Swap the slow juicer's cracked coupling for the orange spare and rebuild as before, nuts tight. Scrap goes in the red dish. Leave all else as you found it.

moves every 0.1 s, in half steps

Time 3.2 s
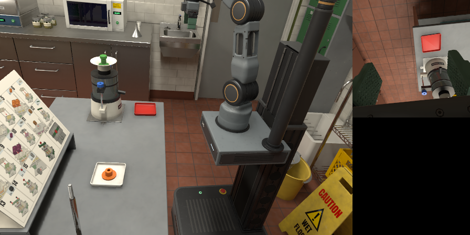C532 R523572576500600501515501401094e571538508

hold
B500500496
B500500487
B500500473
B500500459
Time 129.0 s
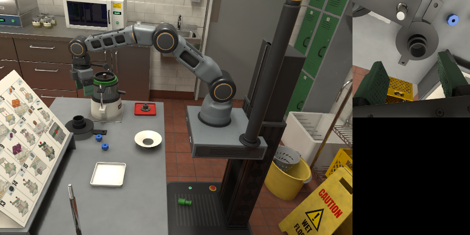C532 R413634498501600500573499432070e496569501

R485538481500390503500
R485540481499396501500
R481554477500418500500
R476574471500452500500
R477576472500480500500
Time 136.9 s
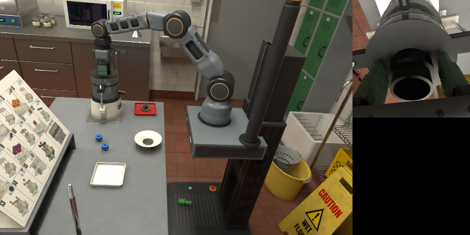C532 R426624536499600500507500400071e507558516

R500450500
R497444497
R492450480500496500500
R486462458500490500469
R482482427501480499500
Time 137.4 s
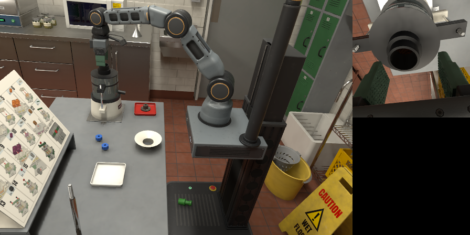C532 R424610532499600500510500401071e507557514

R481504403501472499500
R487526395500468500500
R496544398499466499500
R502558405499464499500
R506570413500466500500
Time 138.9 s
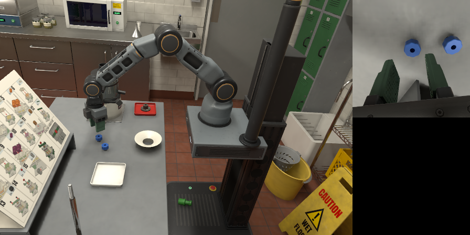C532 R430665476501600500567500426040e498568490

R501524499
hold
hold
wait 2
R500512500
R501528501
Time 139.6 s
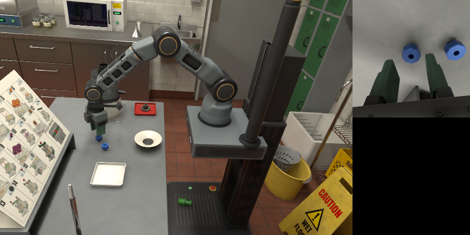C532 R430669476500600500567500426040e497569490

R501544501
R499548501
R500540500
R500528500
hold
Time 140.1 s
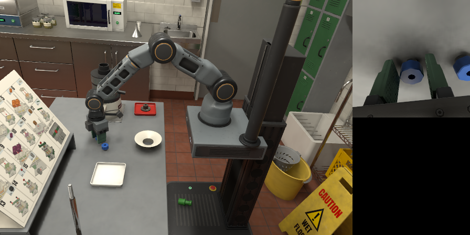C532 R430679476501600500567500426040e494575489

R500504500
hold
R500500500499500501461
hold
hold
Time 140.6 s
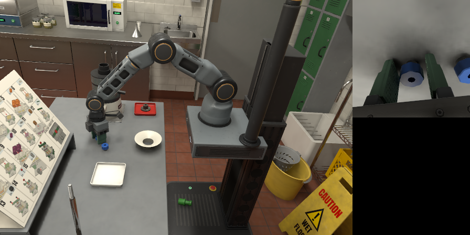C532 R430680476500600499567500426040e493575489

hold
hold
hold
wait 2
R500484500
R500466503500498500500
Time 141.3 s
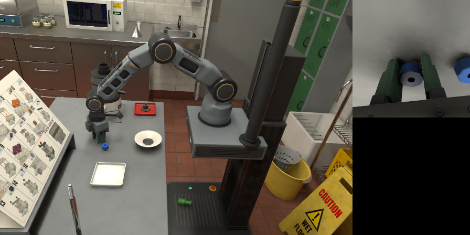C532 R430679476500600499567499426029e494574489

R498438507500492500500
R498416513501482499500
R498402524500470500500
R497400532500460500500
R497400541500454500500
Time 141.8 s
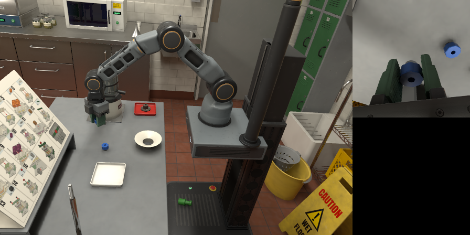C532 R430657481500600500581500441029e501563493

R495404548500452500500
R494408555500452500500
R493414561500452500500
R493416566500452500500
R494420573500452500500
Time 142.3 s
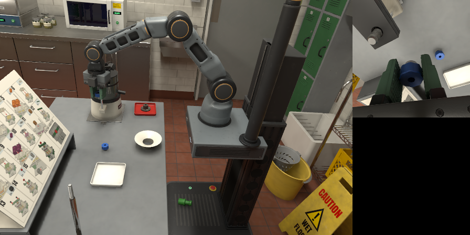C532 R429632496500600500598500482029e509555500

R493426578500452500500
R493432580500452500500
R492438586500452500500
R492444592500450500500
R490454596500450500500
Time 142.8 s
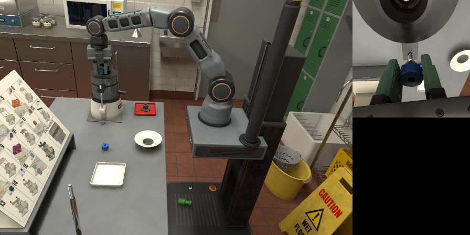C532 R427616516500600500598500521029e510554509

R490462599500452500500
R492474603500452500500
R492484606501452501500
R492502606501452501500
R493518602500454500500
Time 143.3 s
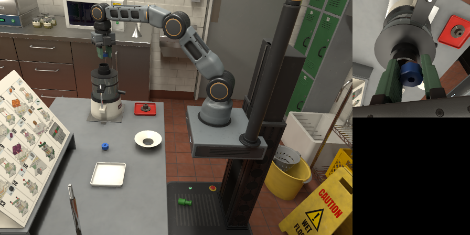C532 R425609546501600500576499565029e505561520

R492542592500462500500
R493558575500470500500
R495554545501482501500
R499540520
R501520504
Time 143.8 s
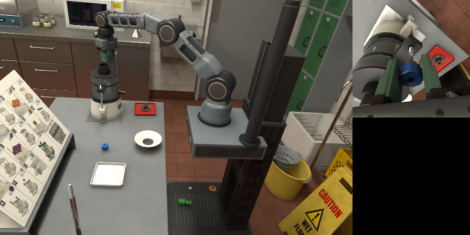C532 R424621562501600500560499580029e501569528

hold
hold
hold
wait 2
R500508500
R499516501
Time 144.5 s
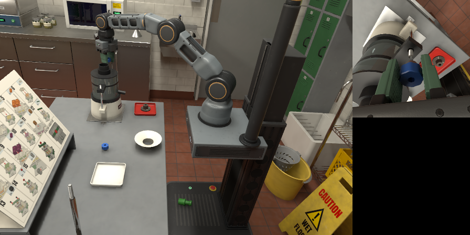C532 R424622562501600500560499580029e501569528

R499522501
R500524500
R501524499
R500522500
R500520500
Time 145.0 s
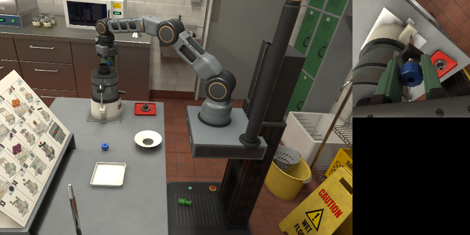C532 R424628562501600500560499580029e501569528

R500518500
R500510500
R500504500
hold
hold
R499502501500550500500
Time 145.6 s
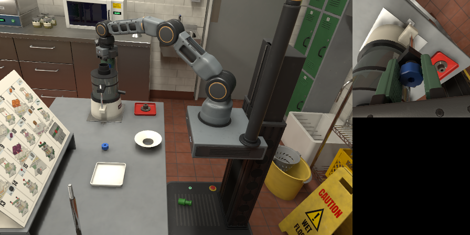C532 R424630562501600500560499580029e501570528

R499502501500600500500
R499502501500620500500
R499502501501624499500
R499502501501624499500
R499502501501624499500
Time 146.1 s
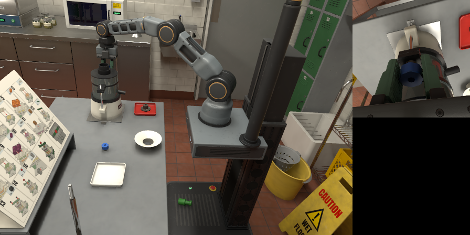C532 R424630562500600500600500491029e501570529

R499502501501624499500
R499502501501624499500
R499502501500624497500
R499502501500622497500
R499502501500622497500
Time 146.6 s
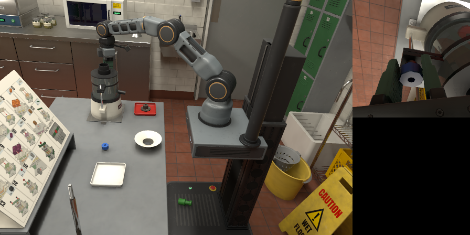C532 R424630562500600501535501406029e501569528

R499502501501624499500
R497502503500624500500
R497502503500624500500
R497502503501626499500
R497502503501624499500
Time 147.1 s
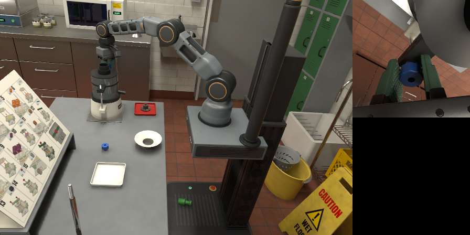C532 R424630562500600501431500427029e501569528

R497502503501624499500
R497502503501624499500
R497502503501624499500
R498502504501622499500
R500502503501622499500
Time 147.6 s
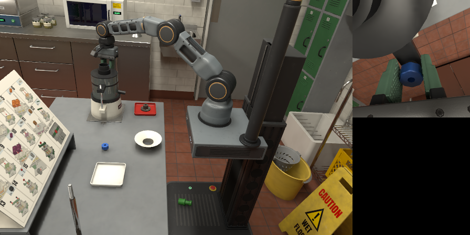C532 R424630562500600500405500531029e501569528

R500502503500624497500
R500502503500626497500
R500502503500624497500
R500502503500624497500
R500502503500616497510
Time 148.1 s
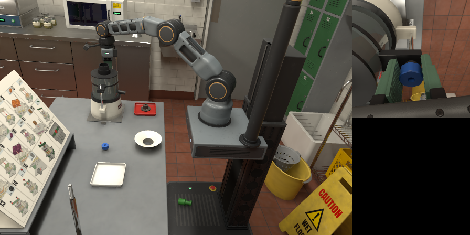C532 R424630562500600501487499599029e501569528

R500502503500574497508
hold
hold
R500500500500492500500
R500498497499454501500
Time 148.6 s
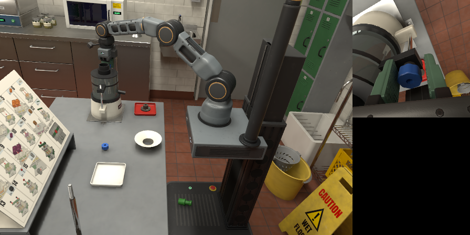C532 R424631562501600500517499598037e500570529

R499498499499412501500
R500500500500392500500
R500500500500386500500
R500500500500384500500
R500500500499386501500
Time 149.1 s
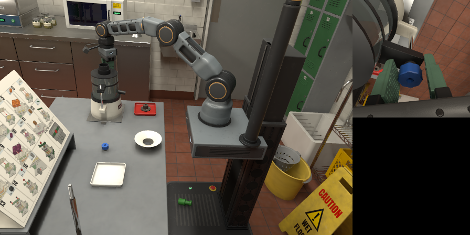C532 R424631562501600501431500573037e500570528

R500500500499388501500
R500500500500386500500
R500500500500386500500
R500500500500384500500
R501500501499386499500
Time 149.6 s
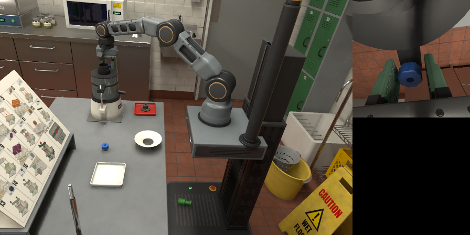C532 R424631562500600501403501478037e501570528

R500500500499388499500
R500500500499386501500
R500500500499386501500
R500500500500386500500
R500500500500388500500
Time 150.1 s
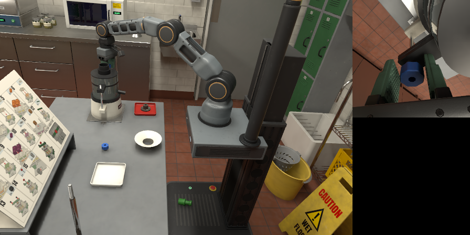C532 R424631562500600501469501405037e501570528

R500500500499386501500
R500500500499386501500
R500500500500386500500
R499500499500386500500
R500500500500386500500
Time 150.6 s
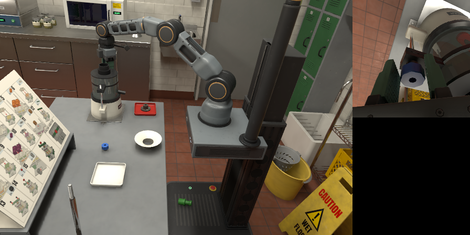C532 R424631562500600500566500425037e501570529

R500500500500386500500
R500500500500386500500
R501500499499388501500
R500500500499386501500
R500498500500394500463
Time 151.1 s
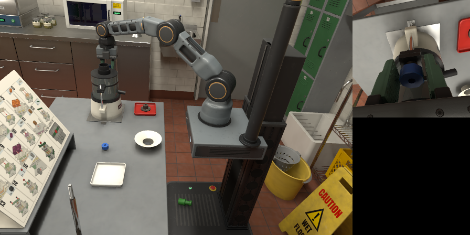C532 R424631562500600500598500519037e501570529

R500500500500432500500
R500500500500474500500
hold
hold
hold
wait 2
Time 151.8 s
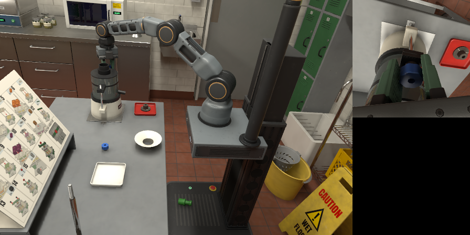C532 R424631562501600500588499548029e500570529

R500500500500546500500
R500500500500592500500
R500500500500612500500
R500500500501612499500
R497500500501614499500
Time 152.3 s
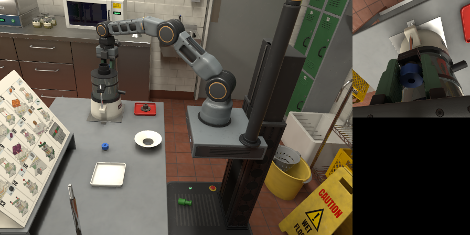C532 R424631562500600500597500476029e501570529

R497500500501612499500
R497500500501614499500
R497500500501614499500
R497500500500614500500
R496500501500614500500
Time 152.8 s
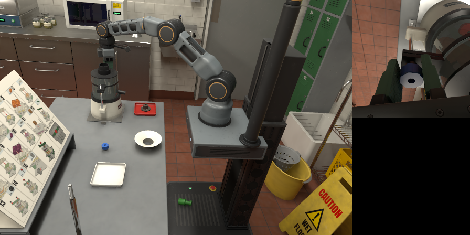C532 R424631562500600500529500404029e501569528

R496500501501614499500
R497500503501614499500
R497500503501614499500
R497500503501614499500
R497500503501614499500
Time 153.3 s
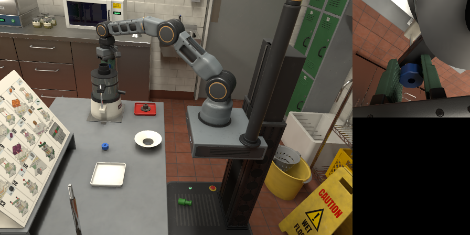C532 R424631562500600500432500427029e501569528

R497500503501614499500
R497500503501614499500
R498500504503614497500
R498500504503614497500
R498500504501614499500
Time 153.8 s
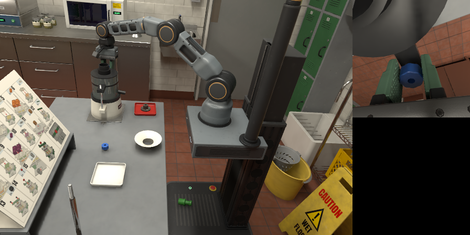C532 R424631562500600501402500521029e501569528

R498500504500614497500
R500500503500614497500
R500500503500614497500
R500500503501614499500
R500500503501612499500
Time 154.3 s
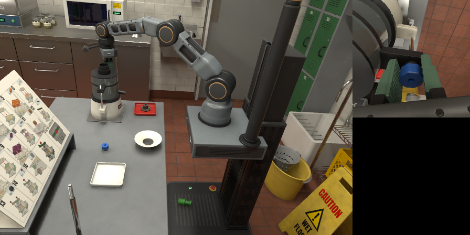C532 R424631562500600501469500595029e500570528

R500500503501606499510
R500500503500568500508
hold
R501500501501504499500
R501500499501492499500
